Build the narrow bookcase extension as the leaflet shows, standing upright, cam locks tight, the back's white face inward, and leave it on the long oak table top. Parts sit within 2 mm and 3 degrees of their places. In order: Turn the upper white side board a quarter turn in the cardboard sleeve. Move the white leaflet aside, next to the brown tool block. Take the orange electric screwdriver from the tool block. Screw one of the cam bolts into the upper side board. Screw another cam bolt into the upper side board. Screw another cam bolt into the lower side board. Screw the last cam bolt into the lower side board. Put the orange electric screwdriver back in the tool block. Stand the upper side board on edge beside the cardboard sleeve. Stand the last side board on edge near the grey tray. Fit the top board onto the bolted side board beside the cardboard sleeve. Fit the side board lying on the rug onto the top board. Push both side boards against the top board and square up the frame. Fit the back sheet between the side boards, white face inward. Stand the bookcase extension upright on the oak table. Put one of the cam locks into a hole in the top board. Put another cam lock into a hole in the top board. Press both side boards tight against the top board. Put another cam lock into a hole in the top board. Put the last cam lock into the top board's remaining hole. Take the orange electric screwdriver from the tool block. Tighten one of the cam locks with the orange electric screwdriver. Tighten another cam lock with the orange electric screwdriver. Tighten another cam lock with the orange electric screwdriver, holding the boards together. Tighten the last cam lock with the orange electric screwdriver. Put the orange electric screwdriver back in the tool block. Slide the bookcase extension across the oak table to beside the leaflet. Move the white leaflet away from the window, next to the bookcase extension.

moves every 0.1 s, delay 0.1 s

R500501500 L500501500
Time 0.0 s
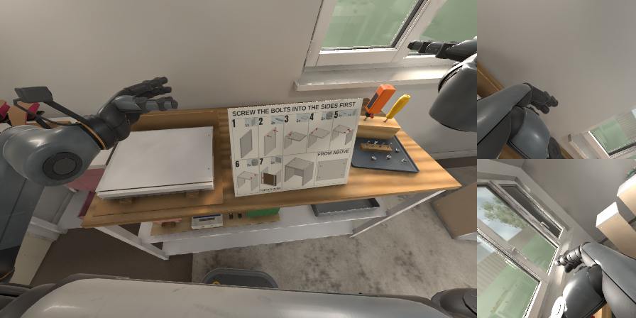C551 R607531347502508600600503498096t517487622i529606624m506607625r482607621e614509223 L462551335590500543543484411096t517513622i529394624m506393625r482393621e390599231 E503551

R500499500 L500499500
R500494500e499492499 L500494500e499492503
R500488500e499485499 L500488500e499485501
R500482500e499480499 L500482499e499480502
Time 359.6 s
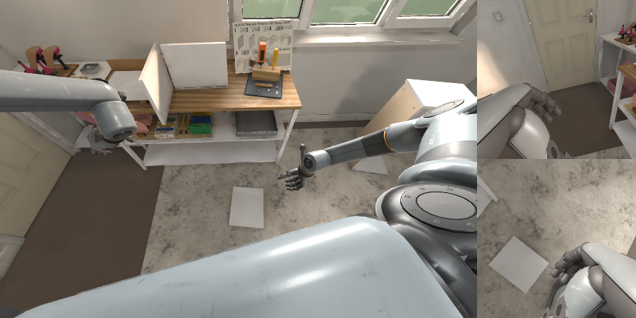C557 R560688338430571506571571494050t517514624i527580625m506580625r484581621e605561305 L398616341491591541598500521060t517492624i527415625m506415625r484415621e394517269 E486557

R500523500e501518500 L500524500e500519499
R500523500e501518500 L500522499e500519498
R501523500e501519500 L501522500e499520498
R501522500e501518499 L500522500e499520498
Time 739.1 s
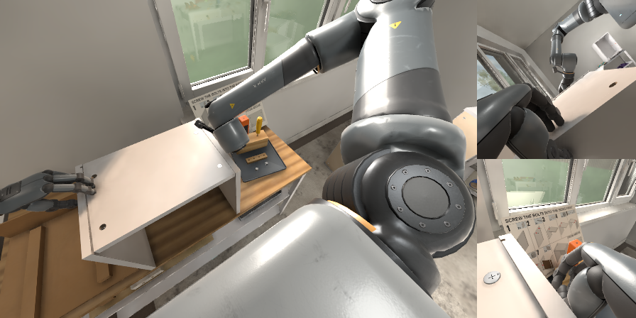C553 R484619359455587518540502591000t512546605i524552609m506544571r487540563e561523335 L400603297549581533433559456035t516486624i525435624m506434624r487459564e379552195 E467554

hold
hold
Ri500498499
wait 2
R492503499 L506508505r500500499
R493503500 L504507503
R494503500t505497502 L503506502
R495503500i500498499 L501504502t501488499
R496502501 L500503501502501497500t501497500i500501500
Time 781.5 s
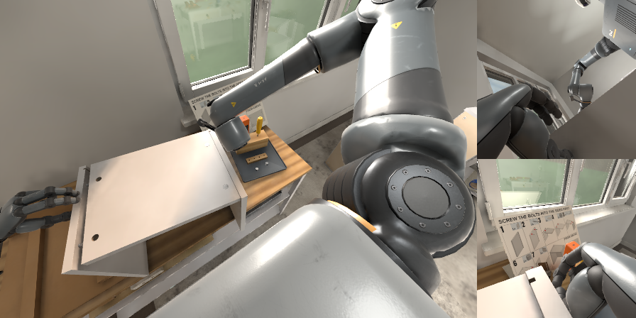C554 R486620362458588520543500590000t516542606i524551608m506544569r487541562e563523334 L396604289573550547458587473049t517486624i527420625m506420624r487460567e380562193 E467554

R514503484501505500500i500499500 L501501501500506500500
R512502478501507500500i500500499 L501501501500507500500
R510502475500509500500 L500501501500507500500
R509502475500509500500 L500501501500506500500
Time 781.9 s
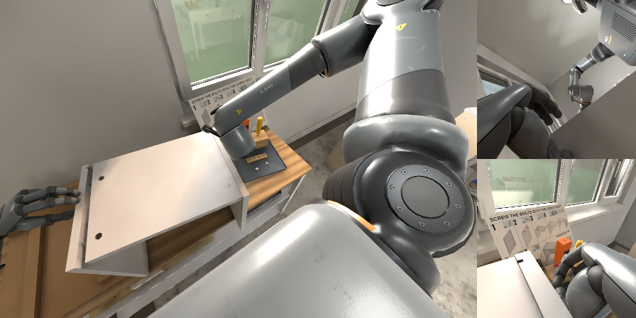C554 R492621355459588523548500588000t516541607i524551608m506544569r487541562e565524334 L397604289577550540456587476049t517486624i527420625m506420624r487460567e380564197 E467554

R507502478500508500500i500499500e491498503 L500502501500505500500
R506501483500506499500i500499500e490497502 L501501501500504500500
R502501490 L503501502500503500500
R498502495500501500500 L504501502
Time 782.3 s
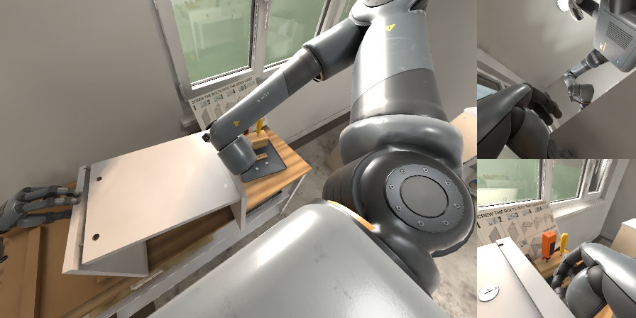C554 R495621346462588527558500582000t516541606i524552608m506544569r487541562e561524335 L397604289580550534454587480049t517486624i527420625m506420624r487460567e380565201 E467554

R496502497 L505502502
R495501498 L506501502
R494501498 L506502502e500494498
R494501498 L506502502
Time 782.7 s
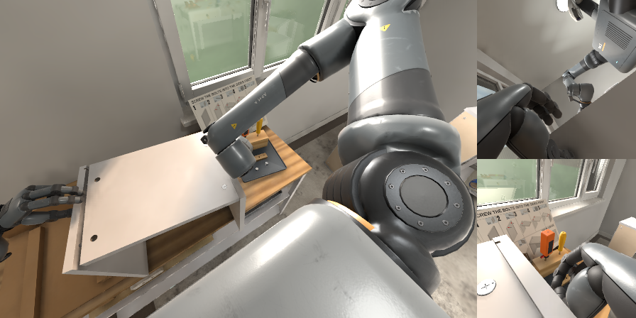C554 R495621344462588528559500581000t515542606i524552608m506544569r487541562e559525335 L399604290580550533454586480050t517487623i527420625m506420624r487460567e379565201 E467554

R494501497 L507502502
R493501497 L508502503t499498500
R492502500 L507503503t500496500
R491502504501499499500 L505504504501499499500
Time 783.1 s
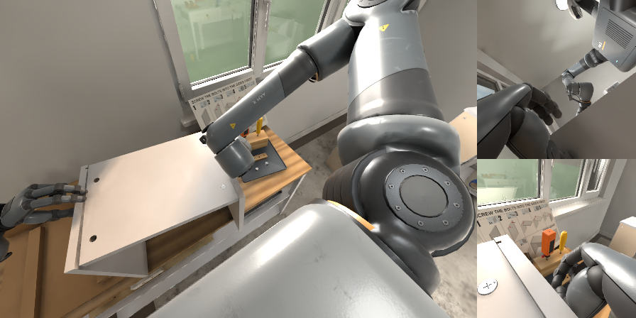C554 R494621344461588527558501581000t515544606i524552608m506544569r487541562e558525336 L400603290579551533453586480053t517490623i527420625m506420624r487460567e379564201 E467554

R489502510501498498500 L505504506501498498500t500493501
R486502517501498498500 L504504508501497498500
R483502523501498499500 L503504511501496498500t499491501
R481501526501497499500 L503504512501495498500
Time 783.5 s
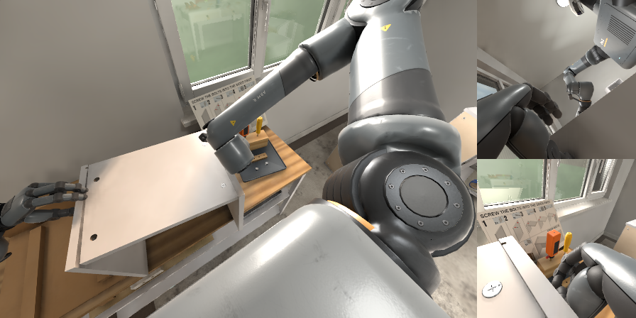C553 R491621348460588525555501584000t513544606i524552608m506544569r487541562e559525336 L400603292577552536453585478054t518491624i527420625m506420624r487460567e379564202 E467554

R480501528500496498500 L503504513501495498500t497490500
R479501529500496498500t504499500i500498499 L503504514502495498500t496490500
R478501529500496498500t505502499i500495498m500500499r500500499 L503504515502494498500t495489500
R478501527501496498500i500495497m500500497r500500497e487496502 L503505515502494498500t494488499
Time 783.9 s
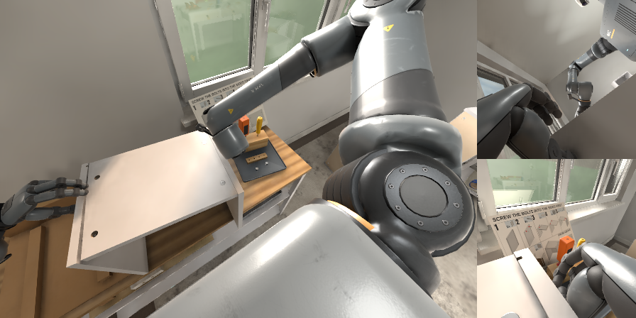C553 R486621359458588522548501588000t513544606i524552608m506544569r487541562e560525336 L398603295574552541455585474054t520491624i527420625m506420624r487460567e379563201 E467554

R480501524501497499500t504498501i500499500 L504505514502495498500t494487499
R482502520500498499500m500501498 L504504514502497497500t494486499
R484502514500499498500m500501500r500500501 L505503513502498497500t494486499
R487501509m500500501 L506503511503498498500
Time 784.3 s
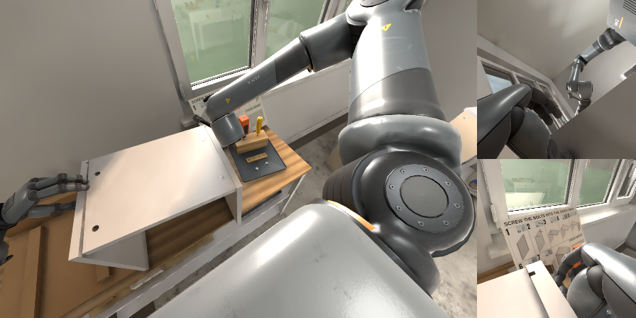C553 R481621368455587519541501591000t513544605i524551608m506544567r487541559e559525336 L398603298571553547457585470053t518490624i527420625m506420624r487460567e379563199 E467554

R489501505m500500502 L506503509503499498500t495485499
Rr500500501 Lt497484499
Rm500500501
Lt499483499
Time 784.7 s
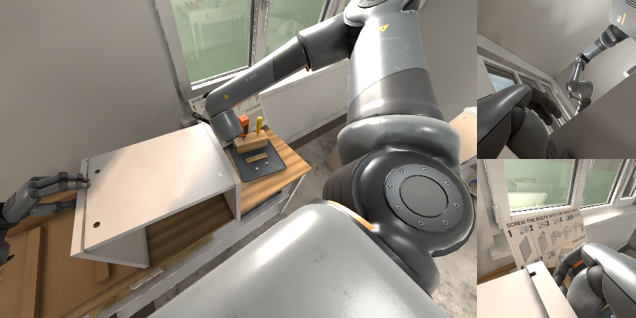C553 R480621370455588519540501592000t513545605i524551608m506544568r487541560e558525336 L397604298570553548457585469053t514490624i527420625m506420624r487460567e379563199 E467554

Lt500483499
hold
L507502506t501482498
R493501499501501498500 Lt502482498
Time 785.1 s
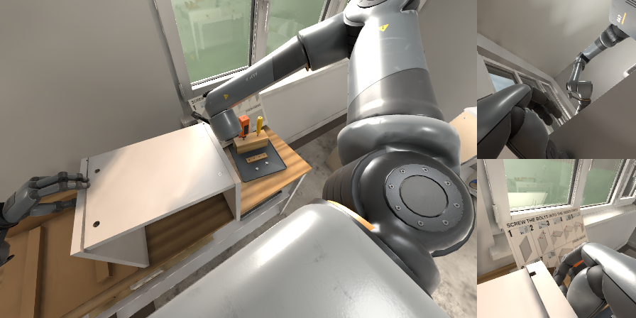C553 R480621370456588518540501592000t513545605i524552609m506544568r487541561e559525336 L397604298570553549457585469052t513489624i527420625m506420624r487460567e380563198 E467554

Lt503482498
R494501498 Lt503482498
Lt504482498
Lt504481498
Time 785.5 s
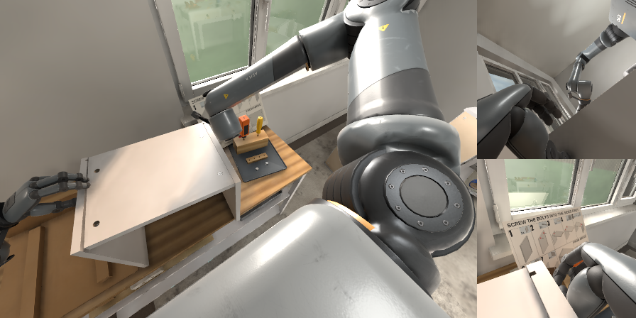C553 R480621370456588518540501592000t514545605i524552609m506544568r487541561e559525336 L397604298570553549457585470051t514488623i527420625m506420624r487460567e380563198 E467554

Lt504481498
Ri500499499 Lt505481498
hold
hold
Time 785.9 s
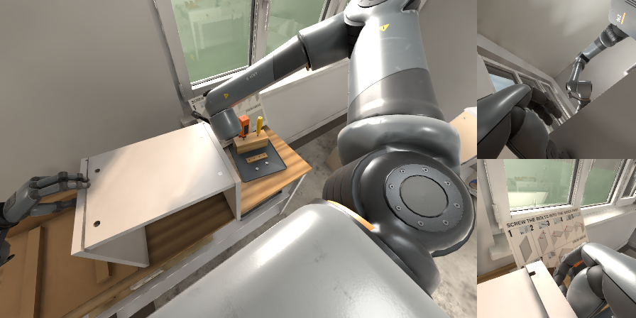C554 R480621370456588518540501592000t514545605i524552609m506544568r487541561e559525335 L397604298570553549457585470051t515488623i527420625m506420624r487460567e380563198 E467554

R496501498 L504501501t505480498
R498501499t503496501 L500501498
R501501501 L497500496
R502501501i500499499 L494499494
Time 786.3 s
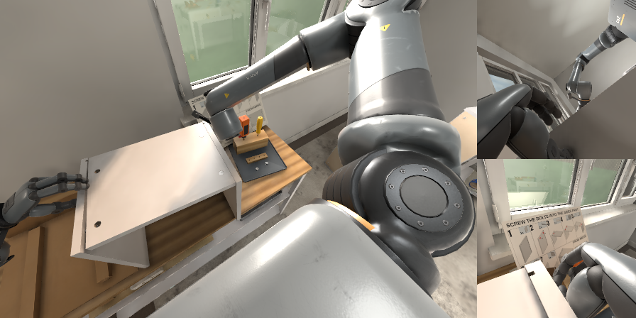C554 R480621370456588518540501592000t514544606i524552608m506544568r487541561e559525335 L397604298570552549457585470047t517484624i527420625m506420624r487460567e380564198 E467554

R504500502 L493500493t502490498
R505500503 L493501494t501498500
R504501503 L495501497t499509501
R501502502 Lt497515502
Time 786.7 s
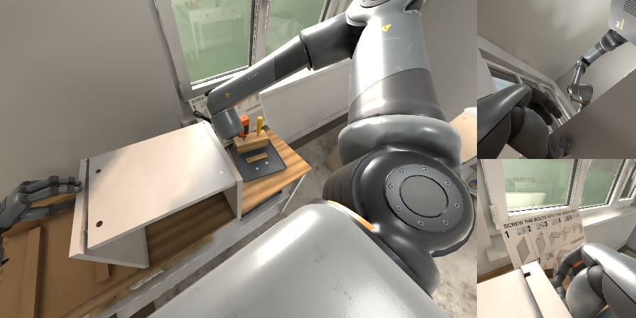C553 R482621372457588519541500591000t515542606i524551608m506544568r487541561e560525336 L394604295571550549458586472033t520469622i527420625m506420624r487460567e380564198 E467554

L500501500t497515501
hold
hold
hold
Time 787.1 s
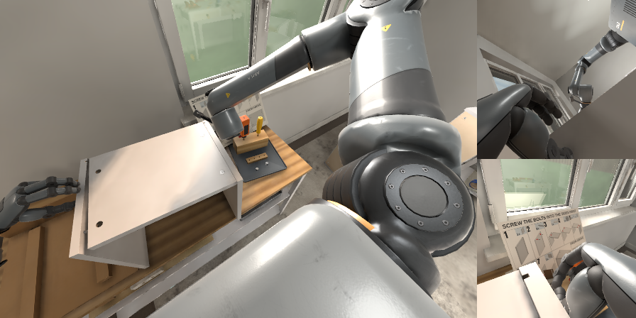C554 R482621372457588519541500591000t516541606i524551608m506544568r487541561e560525335 L393604295571550549459587472048t517485623i527420625m506420624r487460567e380564198 E467554

R501500499
R502500499
R503499498 L501500500
R503499498
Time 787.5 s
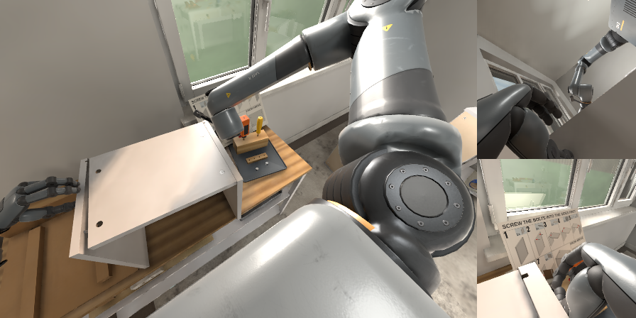C554 R482620372457588519541500591000t516541606i524551608m506544568r487541561e560524335 L393604295571550549459587472049t517486623i527420625m506420624r487460567e380564198 E467554

hold
hold
hold
R508502504 L493501496
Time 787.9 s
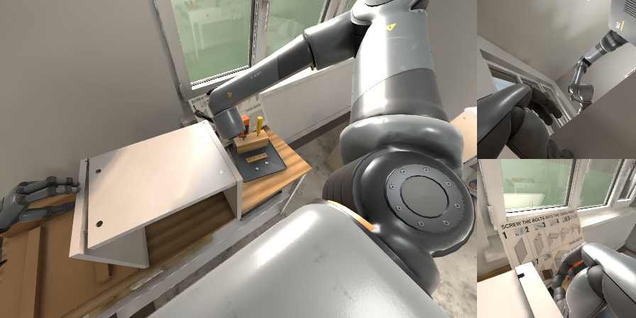C553 R483620371457588520541500591000t516541606i524551608m506544568r487541561e561524335 L393603295571550549459587472049t517486623i527420625m506420624r487460567e380564198 E467554

R517501507500501500500 L487500491
R524496506499505499500t501497500i500503500m500500502r500500502 L485498488
R528492503498510498500t501495501i501505501m500500505r500499504 L483498486
R529493499496513497500t500488501i501512501m500500506r500499505e514492491 L481499485
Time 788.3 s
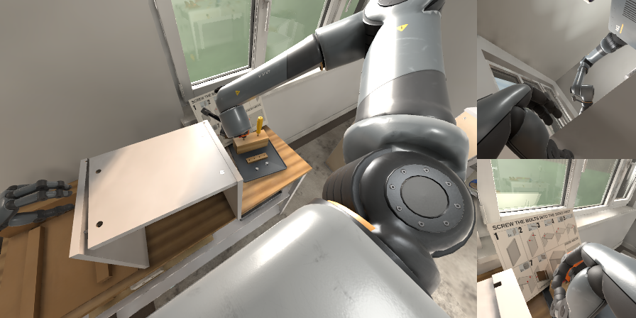C554 R489619373459589520544500590000t516541606i524552608m506544569r487541561e567524333 L389603292571550549459587472049t517486623i527420625m506420624r487460567e380563196 E467554

R527499496496516496500t500494501i500506501r500499504 L481500486
R527512496496517495500t500492500i501508500 L481500487
R529526495496517495500t501491500i501508500 L481500487
R530536496496517496500t501492501i501507500 L481499487
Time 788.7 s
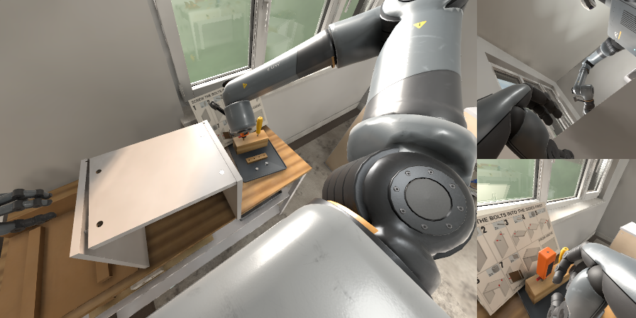C553 R502619372468592524563502578004t516532607i525561609m506544574r487540566e570523331 L381602286571550549459587472049t517486623i527420625m506420624r487460567e380563196 E467554

R530541496496516496500t500495500 L483499487
R527543496496514496500t500499500 L486499489
R524543496497513497500 L489500492
R522544496497511498500i500499500 L493501495
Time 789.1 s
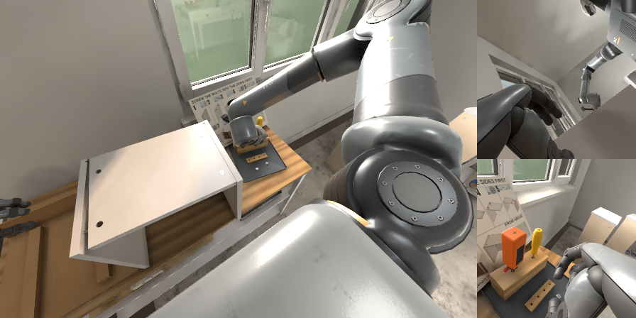C554 R515636370480595524580502560015t517525607i526568609m506544575r487540566e566530335 L373601280571550549459587472049t517486623i527420625m506420624r487460567e380563196 E467554

R520545497497509498500t500501500e486521508
R517546498498507498500
R515546498499506498500
R514545498499506499500
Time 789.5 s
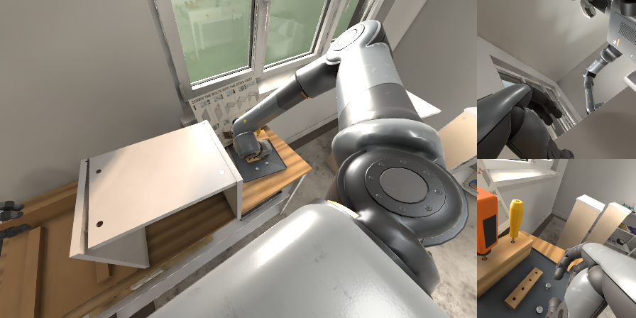C554 R525655369486596523588501548014t517525607i526567609m506544575r487540566e559541339 L372601279571550549459587472049t517486623i527420625m506420624r487460567e380563196 E467554

R513543498499506499500
R510540498499504499500
R506535498499502499500
R503527499
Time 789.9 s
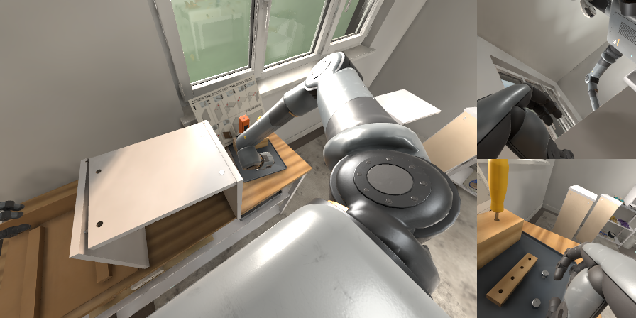C554 R530674368490597523591500541014t517525607i526567609m506544575r487540566e554554341 L372601279571550549459586472049t517486623i527420625m506420624r487460567e380563196 E467554

R500519500
R500510500
R500503500
hold
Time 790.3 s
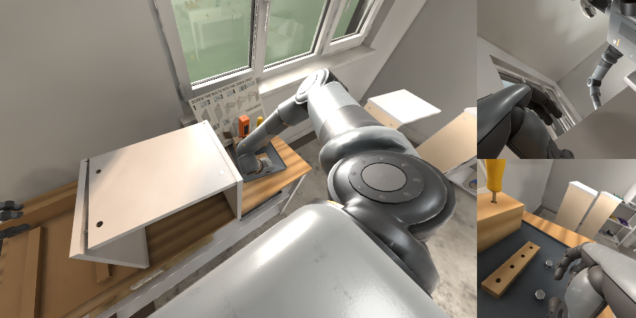C554 R531682368491597522591499540014t517525607i526567609m506544575r487540566e551561340 L372601279571550549459587472049t517486623i527420625m506420624r487460567e380563196 E467554

hold
R498506504
R497512508
R497514508
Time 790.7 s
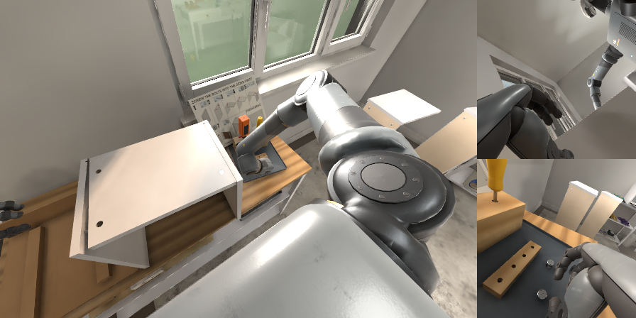C553 R530684369491597522591499541014t517525607i526567609m506544575r487540566e550561340 L372601279571550549459587472049t517486623i527420625m506420624r487460567e380563196 E467554

R498514506
R499513502t501502499i500498499
R500511501t500501500i500499500
R500507500t501501500i500498500
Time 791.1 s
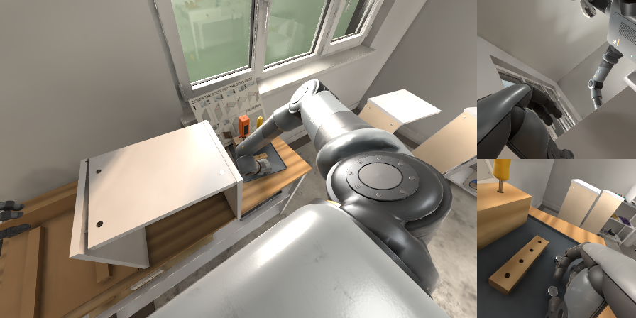C554 R530689371491597522591499541012t517526607i526566608m506544575r487540566e548566339 L372601279571550549459587472049t517486623i527420625m506420624r487460567e380563196 E467554

Rt501503500i500496499m500500497r500500498
Rt500500501i500500501m500500501r500500501
Rt500501500i500498500m500500501r500500501
Rt499503501i499496501
Rt500504500
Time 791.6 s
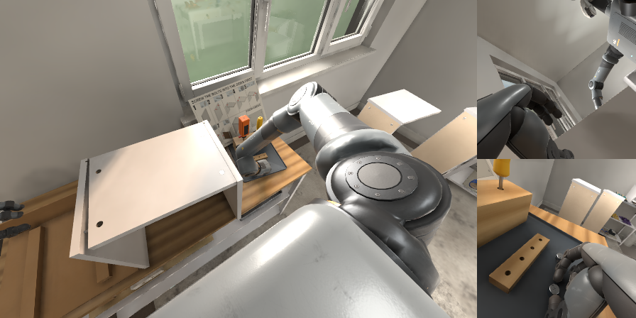C554 R530690371491597522591499541010t518528608i526565609m506544575r487540566e547568339 L372601279571550549459587472049t517486623i527420625m506420624r487460567e380563196 E467554

Rt500504500i500495500
Rt500503500i500495500
Ri500495500
Rt500502500i500495500
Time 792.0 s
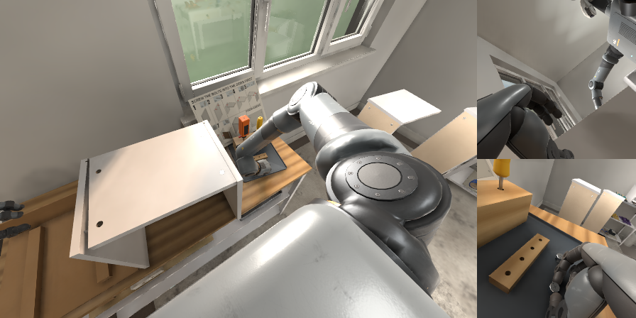C554 R530690371491597522591499541003t518532608i525559609m506544575r487540567e547568339 L372601279571550549459587472049t517486623i527420625m506420624r487460567e380563196 E467554

Rt500500499i500499498r500500499
Rt501502498i500497497m500500497r500500498
Rt501505497i500496496r500500497
Rt501504498i500497498m500500497r500500497
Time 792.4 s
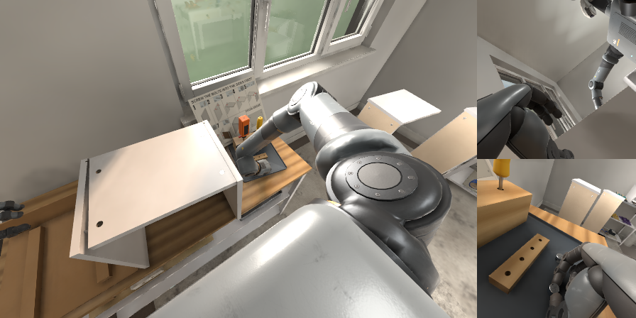C553 R530690371491597522591499541002t517532607i525557608m506544575r487540566e547568339 L372601279571550549459587472049t517486623i527420625m506420624r487460567e380563196 E467554

Rt500503499i500497499m500500497r500500497
Rm500500497r500500497
Rm500500497r500500497
Rm500500497r500500497
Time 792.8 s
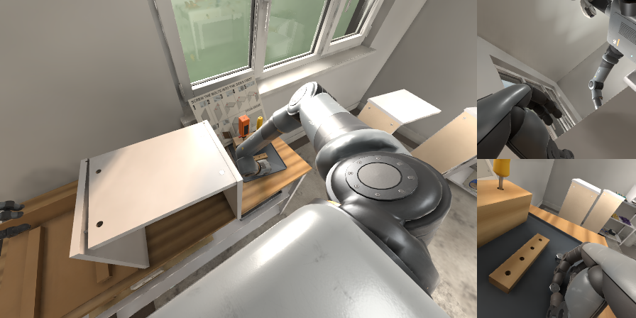C554 R530690371491597522591499541002t517532607i525556608m506544570r487540562e547568339 L372601279571550549459587472049t517486623i527420625m506420624r487460567e380563196 E467554

hold
hold
R500491500500498500500t501503499m500500498r500501499
R500481500500495500500
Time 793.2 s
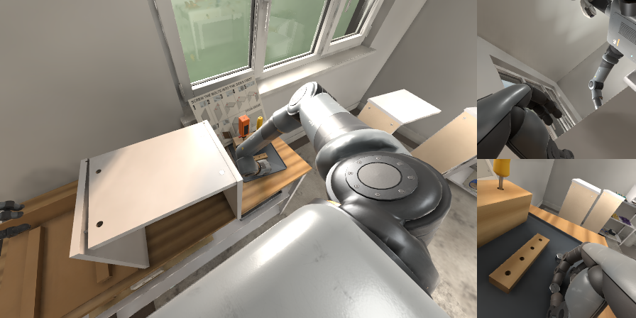C554 R530690371491597522591499541002t517532607i525556608m506544567r487540559e547568339 L372601279571550549459587472049t517486623i527420625m506420624r487460567e380563196 E467554

R500470500500491500500
R498461499500488500500e516460503
R495453499500485500500t501504499i500496499r500501499e518453500 Le498494502
R493450498500483500500t501505498m500500499e523454496
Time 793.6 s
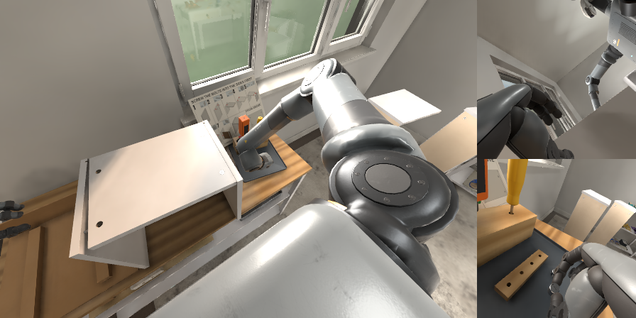C554 R529675370487597521584499554002t517532607i525556608m506544566r487541559e552556341 L372601279571550549459587472049t517486623i527420625m506420624r487460567e380563196 E467554

R491450497500482500500t501506498i499495498m500501498r500501498e534459490
R491449497500481500500e540463484 L500501500
R492449498500481500500t502507497i500494497r500501499e542465479
R492449497500481500500m500500499e544472474
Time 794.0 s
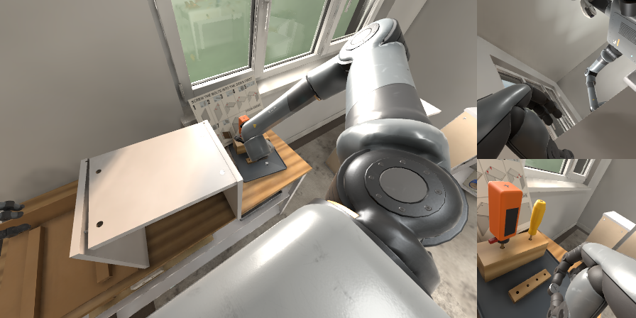C554 R525652369482597516566500575002t516532607i525556609m506545564r487542557e566538337 L372601279571550549459587472049t517486623i527420625m506420624r487460567e380562196 E467554

R491449498500481500500e546477469
R491449498500481500500
R491450497500481500500
R490450497500482500500
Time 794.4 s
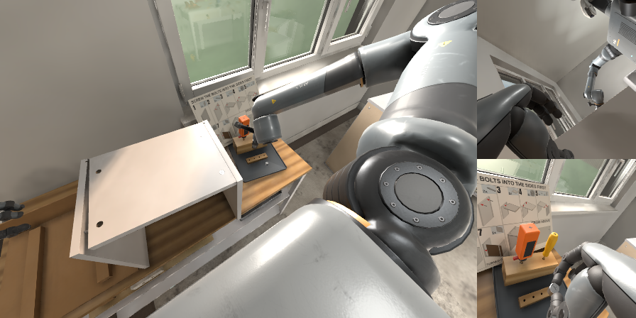C554 R521629368478597510542500591002t517532607i525556609m506545563r486543557e584528325 L372601279571550549459587472049t517486623i527420625m506420624r487460567e380562196 E467554

R488452497500482500500
R484455495500481500500
R480459492500481500500
R475463491500481500500
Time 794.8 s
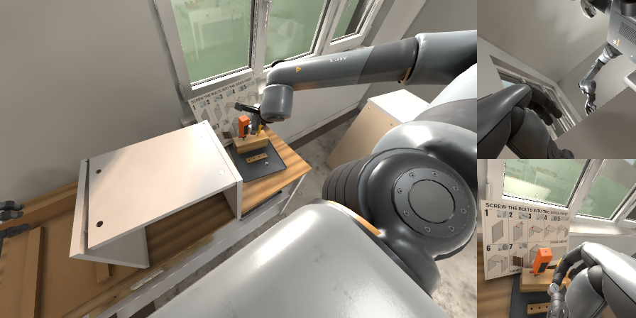C553 R514608366476597504515500599002t517532607i525556609m506545563r486543557e598527311 L372601279571550549459587472049t517486623i527420625m506420624r487460567e380562197 E467554

R468468488500481500500
R462474485500481500500
R456481483500482500500
R453488482499484500500
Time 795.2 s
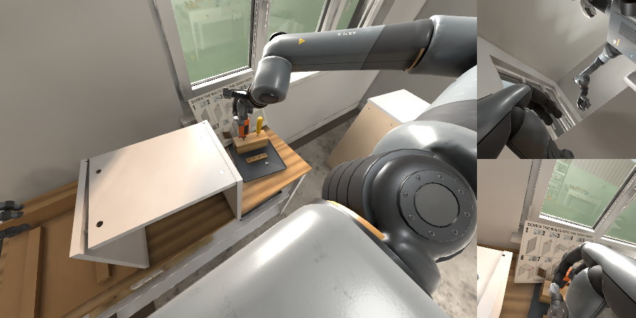C553 R499594360476597498487499599002t517532607i525556609m506545563r486543557e598526310 L372601279571550549459587472049t517486623i527420625m506420624r487460567e380562197 E467554

R451495481499485500500
R451499481500487500500
R452501481500488500500
R451502479500488501500e459486521
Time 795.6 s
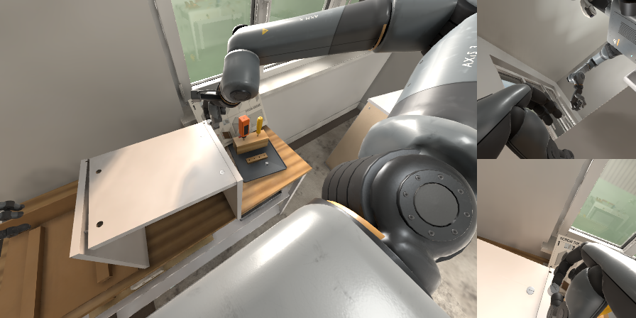C554 R478591351478597492466500594002t517532607i525556609m506545563r486543557e584520321 L372601279571550549459586472049t517486623i527420625m506420624r487460567e380562196 E467554

R451502479500488501500e457487518
R451501480500488501500e457491515
R451501480500488500500e457494513
R452501480500488500500e457496510
